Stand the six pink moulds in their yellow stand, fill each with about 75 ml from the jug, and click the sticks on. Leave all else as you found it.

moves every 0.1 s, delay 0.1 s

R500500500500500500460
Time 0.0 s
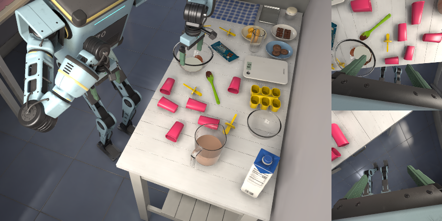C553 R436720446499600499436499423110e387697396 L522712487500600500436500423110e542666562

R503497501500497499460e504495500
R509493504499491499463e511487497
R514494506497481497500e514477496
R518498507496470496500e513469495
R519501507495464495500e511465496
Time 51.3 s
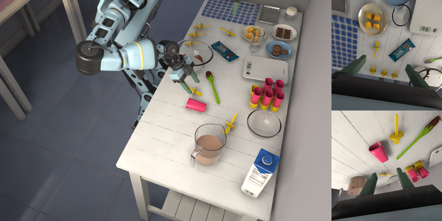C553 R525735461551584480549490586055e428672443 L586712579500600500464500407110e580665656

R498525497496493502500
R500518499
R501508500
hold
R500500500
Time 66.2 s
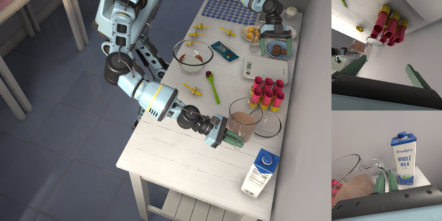C553 R566723384590531469466503406010e453682439 L617714492503553415599511510110e571688602

R541480515492487501500e537490502
R539482517490488502500e534492504
R535482517489490502500e530495504
R531482518487491501500
R528482520486492501500
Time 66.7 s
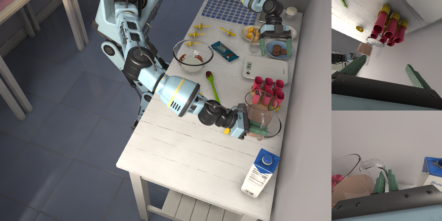C553 R588714393594530484489481402010e472678441 L617714492503553415599511510110e571688602

R524484522485494500500
R521485524485495500500
R518489525485497500500
R515491526486498500500
R511495527487499500500
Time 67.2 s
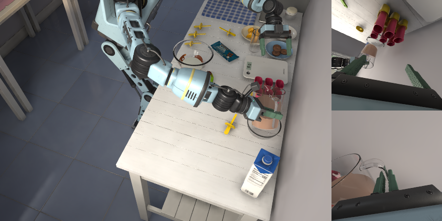C553 R600708405595526483498451413010e478676443 L617714492503553415599511510110e571688602

R507500525491500500500
R504503522495500500500
R501504516498499500500
R500504511500499500500
hold
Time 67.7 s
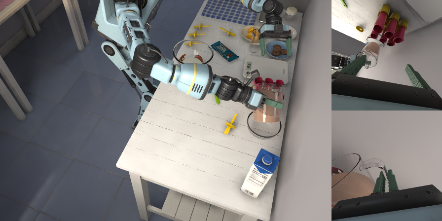C553 R603709416595524480499438421010e478676443 L617714492503553415599511510110e571688602

R500498502501500500500
hold
hold
hold
hold
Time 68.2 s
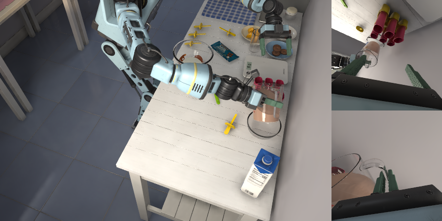C553 R603710417595524480499438422010e479676443 L617714492503553415599511510110e571688602

hold
hold
hold
hold
hold
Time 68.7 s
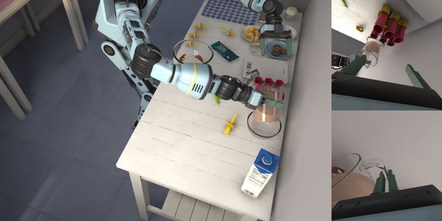C553 R603710417595524480499438422010e479676443 L617714492503553415599511510110e571688602

hold
hold
hold
hold
hold
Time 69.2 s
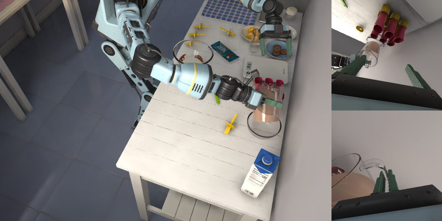C553 R603710417595524480499438422010e479676443 L617714492503553415599511510110e571688602

hold
hold
hold
hold
R499499501500501499500
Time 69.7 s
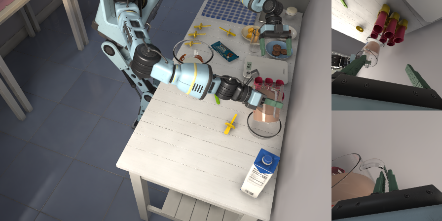C553 R603710417595524480499438422010e479676443 L617714492503553415599511510110e571688602

R498499501499502498500
R497501501499502498500
R496501501499502498500
R497500502500502498500
R498499502500502498500
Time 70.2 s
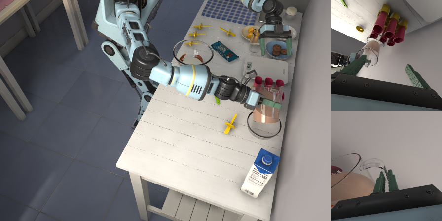C553 R602711417595521475495435424010e477679442 L617714492503553415599511510110e571688602

R499498503498501499500
R499498503497500500500
R499497504495500499500
R499497506494500499500
R500498506495500500500
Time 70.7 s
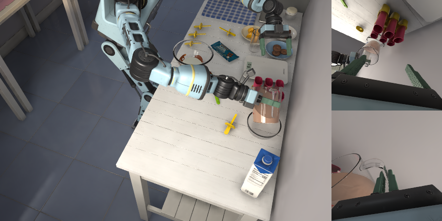C553 R602711419595517472493428431010e476680442 L617714492503553415599511510110e571688602

R500498504496500500500
R500499503
R500499502500500499500
R500499501500500499500
R499500501500500500500
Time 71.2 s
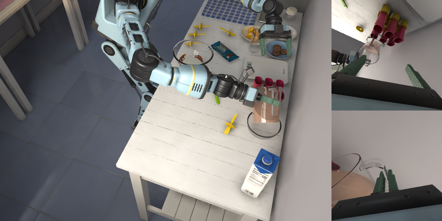C553 R602711420595515471493425435010e476681443 L617714492503553415599511510110e571688602

R499498501500500500500
hold
R499498501500500500500
R500498501
R500498501500500499500
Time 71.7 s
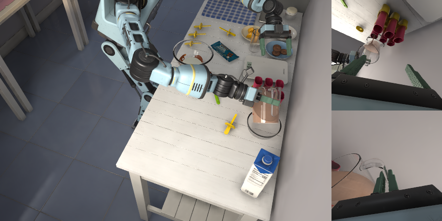C553 R602711420594516471493424436010e476681442 L617714492503553415599511510110e571688602

hold
R499498501500500500500
hold
R499497502
R499498502500500499500
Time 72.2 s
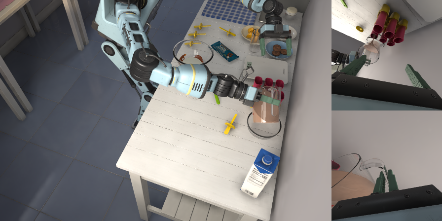C553 R602711421594515471493423437010e476681442 L617714492503553415599511510110e571688602

R500497501
R500498500500500500500
R500498501
hold
R499498502500500499500
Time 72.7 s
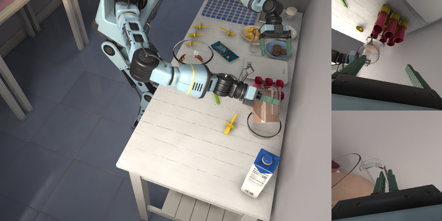C553 R602711421594515471493422438010e476681442 L617714492503553415599511510110e571688602

R499498501
R499499499502500500500
R500500496505500500500
R500499495508500499500
R499498495509500499500
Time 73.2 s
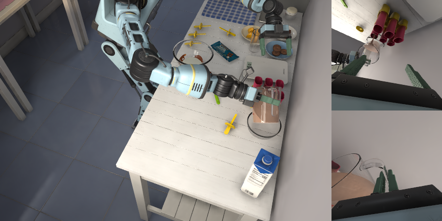C553 R602711420595516471493425435010e476681442 L617714492503553415599511510110e571688602

R499497496507500500500
R500497497505500500500
R500498498
hold
hold
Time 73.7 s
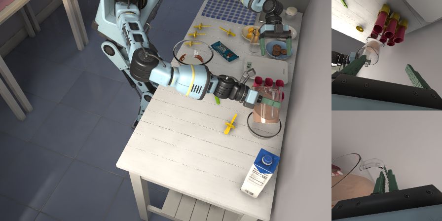C553 R602711418595518473493430428010e476680442 L617714492503553415599511510110e571688602

hold
hold
hold
R500498501501502499500
R500497500501504500500
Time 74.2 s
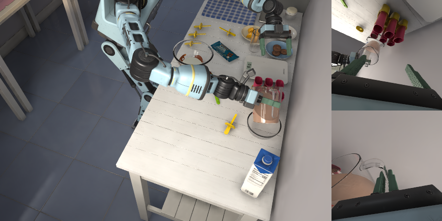C553 R602711418594518473493430429010e476680442 L617714492503553415599511510110e571688602

R502496500501505500500e507490501
R504494500501506499500
R505494500501507499500
R505495499501507500500
R504494499501507500500
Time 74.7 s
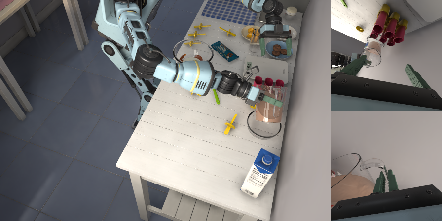C553 R604709418591518462485430430010e480677443 L617714492503553415599511510110e571688602

R502495499501506500500
R502496500501504499500
R501497501501503499500
R500498501499502500500
R500497503497501500500
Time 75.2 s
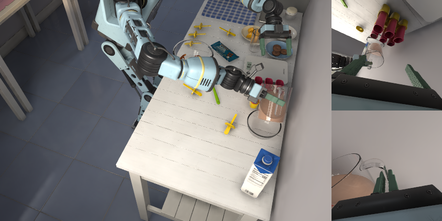C553 R605708418587518454479430432010e484676445 L617714492503553415599511510110e571688602

R500497504495500501500
R501498505494500501500
R501497504495500500500
R500499503497500500500
R500498501498500500500
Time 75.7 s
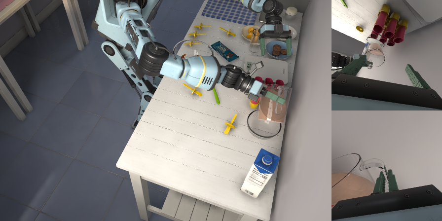C553 R606707419586515452480423440010e485676445 L617714492503553415599511510110e571688602

R500499501499500500500
hold
R499498501500500500500
R499498502
R500498501500500500500
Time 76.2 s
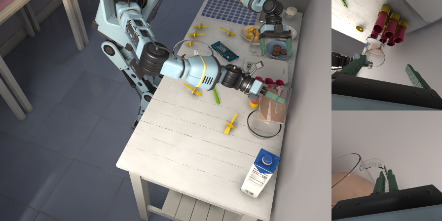C553 R606707420586514452480421442010e485676445 L617714492503553415599511510110e571688602

R500498501
R500498501500500499500
R499498501499500499500
hold
R500498501500500500500
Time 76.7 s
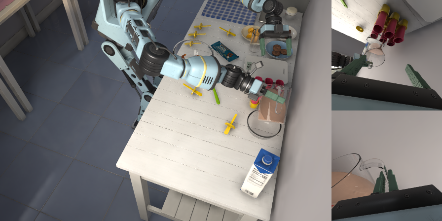C553 R606707420586514451480420443010e485676445 L617714492503553415599511510110e571688602

hold
R500498501
R499498501500500500500
hold
R500498501499500499500
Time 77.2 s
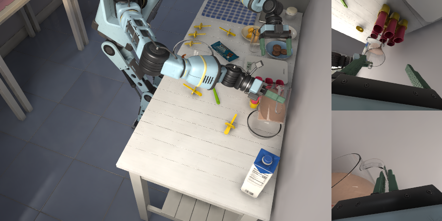C553 R606707420586514451481420444010e485676445 L617714492503553415599511510110e571688602

hold
R500499501500500500500
R499498501
R499498502500500500500
R500498501
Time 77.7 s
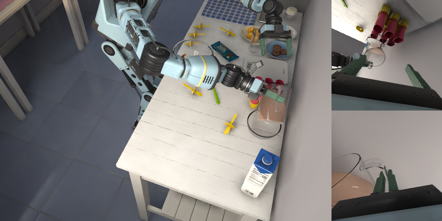C553 R606707421586513451481419445010e486676445 L617714492503553415599511510110e571688602

hold
R500498499502500499500
R499499498504500498500e499498499
R498499496507500498500
R498499496508500498500
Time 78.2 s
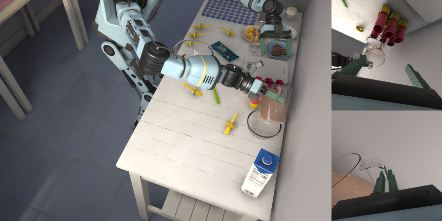C553 R606708420586515452480422440010e485675445 L617715492503553415599511510110e571689602

R498497496507500498500
R499499498505500499500
R500498499
hold
hold
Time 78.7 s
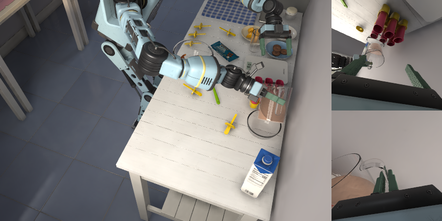C553 R605707418587517453479427435010e485675445 L617714492503553415599511510110e571689602

R499499501501500499500
hold
R499498501
R498495504500501500500
R496493508500502500500
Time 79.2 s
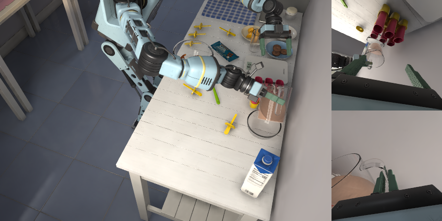C553 R605707419587517453479427435010e484675445 L617714492503553415599511510110e571689602

R492491513501502499500
R489492517501502499500
R488493519500503499500
R489494521e497495499
R489496521501502499500
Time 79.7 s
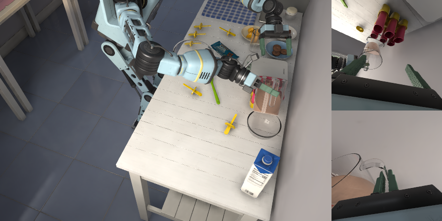C553 R600704427584517449476426437010e481673444 L617714492503553415599511510110e571689602

R488498520501503499500
R488502519
R490502518500502500500
R493503514500502500500
R495503510500502499500
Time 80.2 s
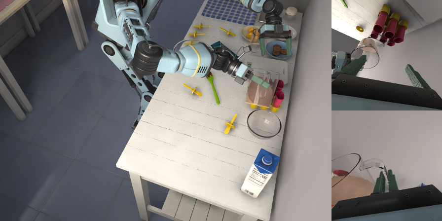C553 R594705437582517445474426438010e480673443 L617714492503553415599511510110e571688602

R498500506499501500500
R500497505497500501500
R501495505495500501500
R501495504494500501500
R501495504495500501500
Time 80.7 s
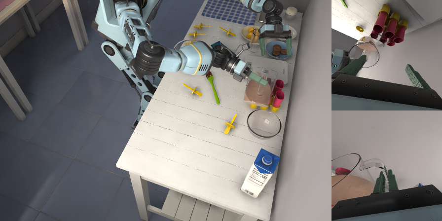C553 R594705440581514443475421444010e482673444 L617714492503553415599511510110e571688602

R501496503496500501500
hold
R500497501499500500500
hold
R500498501
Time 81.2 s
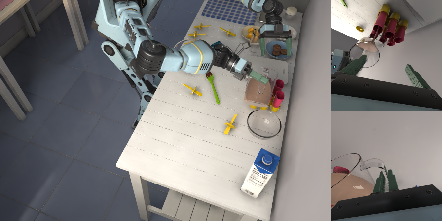C553 R594704441581513442476418448010e483673444 L617714492503553415599511510110e571688602

R500499501500500500500
hold
R500498501e503496501
R500498501499500499500
hold
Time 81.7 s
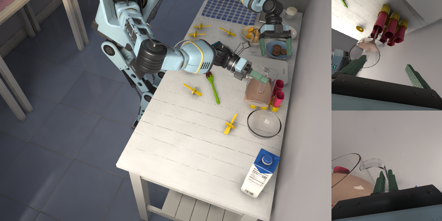C553 R594704442581512442476417449010e483672444 L617714492503553415599511510110e571688602

R499498501500500500500
R500498501500500500500
R500498501
R500499501499500500500
R500498501
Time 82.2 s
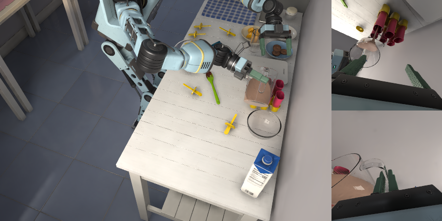C553 R594703442581512442477416451010e484672444 L617714492503553415599511510110e571688602

hold
hold
R500498501500500500500
hold
R500498502499500500500
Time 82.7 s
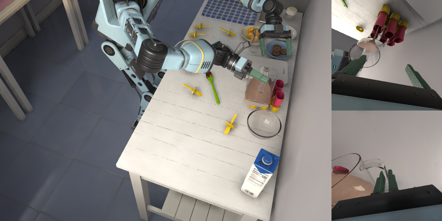C553 R595703442581512442477416451010e484672444 L617714492503553415599511510110e571688602

hold
hold
hold
R499500499502500499500
R499501498504500498500
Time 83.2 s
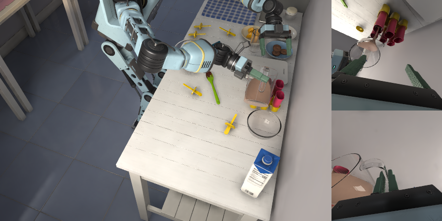C553 R595703442581512442477416451010e484672444 L617714492503553415599511510110e571688602

R498502496506500497500
R497502495507500497500
R498502495507500498500
R499501497505500499500
R499500499
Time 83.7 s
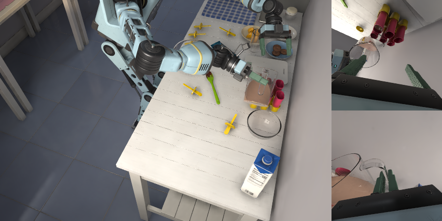C553 R594705440581515443474422443010e482673444 L617714492503553415599511510110e571688602

R499499500501500499500
hold
hold
hold
hold
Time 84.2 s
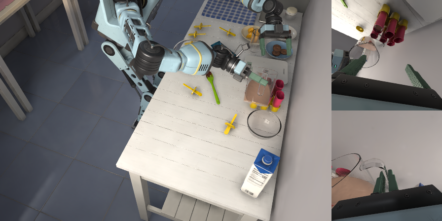C553 R594705440581515444474423442010e481673443 L617714492503553415599511510110e571688602

hold
hold
hold
hold
hold
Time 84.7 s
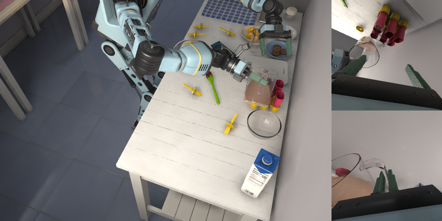C553 R594705440581515444474423442010e481673443 L617714492503553415599511510110e571688602

hold
hold
hold
hold
hold
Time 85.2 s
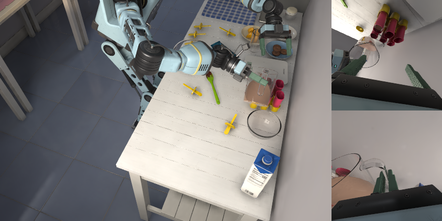C553 R594705440581515444474423442010e481673443 L617714492503553415599511510110e571688602

hold
hold
hold
hold
hold
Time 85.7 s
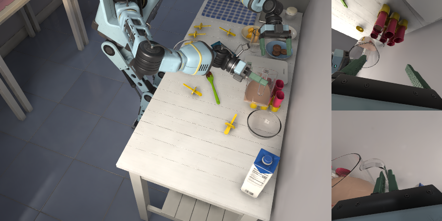C553 R594705440581515444474423442010e481673443 L617714492503553415599511510110e571688602

hold
hold
hold
hold
hold
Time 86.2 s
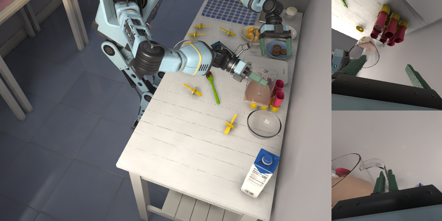C553 R594705440581515444474423442010e481673443 L617714492503553415599511510110e571688602

hold
hold
hold
hold
hold
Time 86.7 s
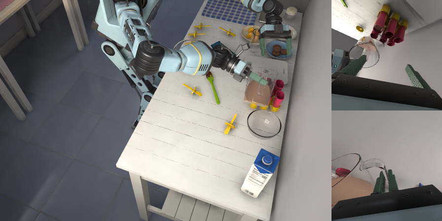C553 R594705440581515444474423442010e481673443 L617714492503553415599511510110e571688602

hold
hold
hold
hold
hold
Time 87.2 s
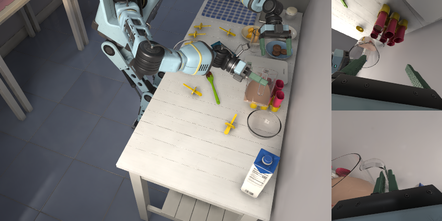C553 R594705440581515444474423442010e481673443 L617714492503553415599511510110e571688602

hold
hold
hold
hold
hold
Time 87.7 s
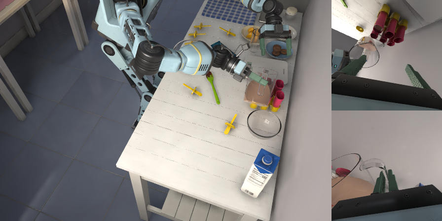C553 R594705440581515444474423442010e481673443 L617714492503553415599511510110e571688602

hold
hold
hold
hold
hold
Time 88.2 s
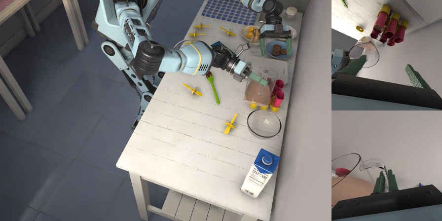C553 R594705440581515444474423442010e481673443 L617714492503553415599511510110e571688602

hold
hold
hold
hold
hold
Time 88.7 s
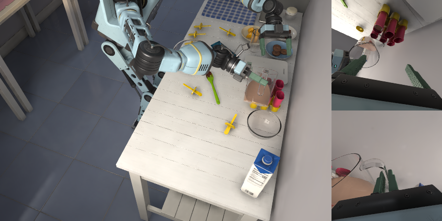C553 R594705440581515444474423442010e481673443 L617714492503553415599511510110e571688602

hold
hold
hold
hold
hold
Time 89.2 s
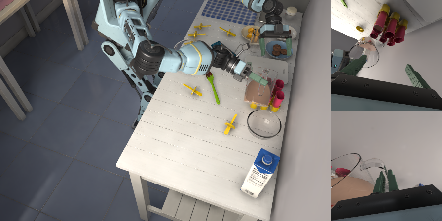C553 R594705440581515444474423442010e481673443 L617714492503553415599511510110e571688602

hold
hold
R500499500
R503499500
R507499499500499499500
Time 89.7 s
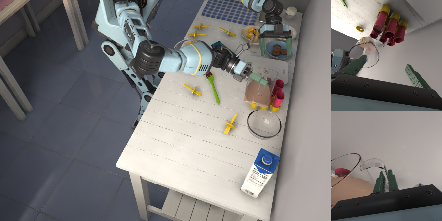C553 R594705440581515443474423442010e481673443 L617714492503553415599511510110e571688602

R511499498500498500500
R513499497501497500500
R516499497501497500500
R517499496500498500500e513498505
R516499497500498500500e512497505
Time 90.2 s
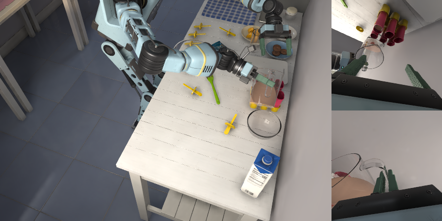C553 R602705438583515447477423441010e486673445 L617714492503553415599511510110e571688602

R514498497500498499500e509499504
R511499497500498499500
R509500497500498500500
R506498499
R504498500500499500500
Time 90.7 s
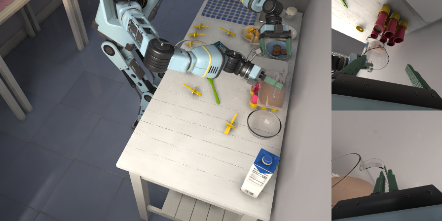C553 R608705436585515450478422441010e490673447 L617714492503553415599511510110e571688602

R502496502499499500500
R501494504497500501500
R500492505494500501500
R501492506493500501500
R501495504494500501500
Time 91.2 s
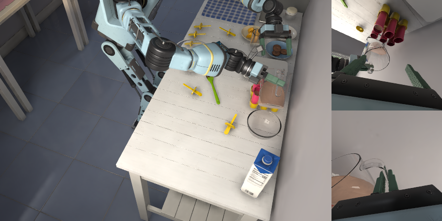C553 R609703438585513449480418447010e491672448 L617714492503553415599511510110e571688602

R501496503496500500500
R500498502498500500500
hold
R500498501499500500500
R500498501
